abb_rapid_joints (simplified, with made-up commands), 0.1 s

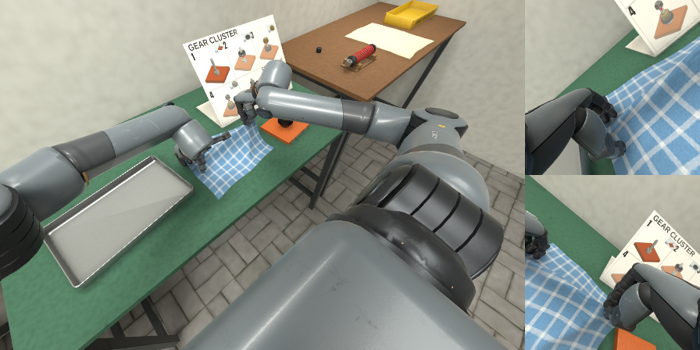R joints 10 74 -18 114 49 -54 36, 583 -376 917, 7 -1 -100, 100 4 7, 0, tips 17 33 122, 23 42 122, 6 45 123, -13 48 121. L joints 89 6 -92 54 -121 62 -98, 590 -170 836, 1 0 -100, -100 -4 -1, 45, tips 16 -16 123, 26 -77 125, 6 -78 124, -15 -78 121. Torso joints 632. Base. Camera 104 -47 1378, 46 -39 -80, -65 -76 0
T_ROB_R: MoveAbsJ [10.1,74.3,-18.4,113.6,49.3,-53.7,36.4], v10, fine, tool0;
T_ROB_R: g_MoveTo 0.0;
T_ROB_R: Set_thumb [16.6,32.6,121.5];
T_ROB_R: Set_index [23.1,42.2,121.9];
T_ROB_R: Set_middle [5.6,44.7,123.3];
T_ROB_R: Set_ring [-12.6,47.6,121.2];
T_ROB_L: MoveAbsJ [89.4,5.6,-92.0,54.4,-121.1,62.2,-97.6], v10, fine, tool0;
T_ROB_L: g_MoveTo 45.1;
T_ROB_L: Set_thumb [16.4,-15.9,123.4];
T_ROB_L: Set_index [26.3,-77.4,124.6];
T_ROB_L: Set_middle [5.6,-77.6,124.2];
T_ROB_L: Set_ring [-15.3,-77.8,121.3];
Set_torso [631.9];
Set_base [0.0,0.0,0.0];

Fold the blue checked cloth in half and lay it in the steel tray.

T_ROB_R: MoveAbsJ [10.3,74.3,-18.4,113.6,49.5,-53.8,36.3], v10, fine, tool0;
T_ROB_R: Set_thumb [18.1,41.3,118.8];
T_ROB_R: Set_index [22.5,37.4,119.9];
T_ROB_R: Set_middle [5.6,42.1,121.9];
T_ROB_R: Set_ring [-13.1,48.0,121.1];
T_ROB_L: MoveAbsJ [89.6,5.5,-92.7,54.9,-122.0,62.2,-96.3], v30, fine, tool0;
T_ROB_L: g_MoveTo 28.8;
T_ROB_L: Set_thumb [16.4,-20.9,123.4];
T_ROB_L: Set_index [26.3,-72.4,124.6];
T_ROB_L: Set_middle [5.6,-73.6,124.2];
T_ROB_L: Set_ring [-15.3,-72.8,121.3];
